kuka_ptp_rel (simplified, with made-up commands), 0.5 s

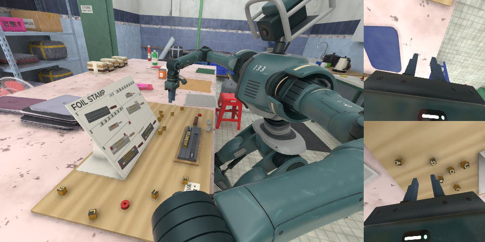R joints 101 60 -107 109 -87 81 -106, 435 -286 102, 1 0 -100, 46 89 0, 32. L joints 108 72 -117 61 -81 84 -119, 449 604 118, 1 1 -100, -96 28 0, 32. Torso joints 301. Base. Camera 471 673 480, -10 -87 -48, -100 8 6

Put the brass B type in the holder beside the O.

R: PTP_REL {A1 0.02, A2 0.03, A3 0.01, A4 0.05, A5 -0.01, A6 0.01, A7 0.02}
L: PTP_REL {A1 0.04, A2 0.05, A3 0.01, A4 0.07, A5 -0.03, A6 0.01, A7 0.02}
L: GRIP(32.6)
SET_base({forward 13.8, left 23.1, turn_left -10.62})
